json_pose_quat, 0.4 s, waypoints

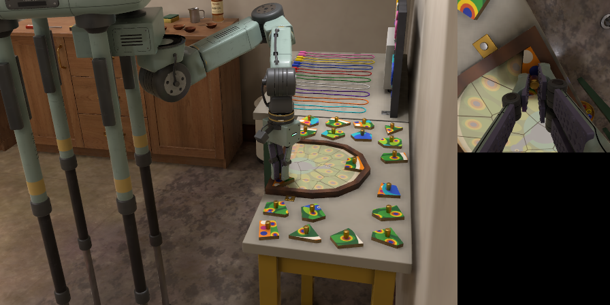R 530 -173 39, 0 0 -100, -69 73 0, 10. Base. Camera 447 -1404 707, -4 90 -44, 100 2 -5
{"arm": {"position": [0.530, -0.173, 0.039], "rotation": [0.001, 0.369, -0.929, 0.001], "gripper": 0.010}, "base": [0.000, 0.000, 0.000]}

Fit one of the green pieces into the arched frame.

{"arm": {"rotation": [0.001, 0.369, -0.929, 0.000], "gripper": 0.024}}
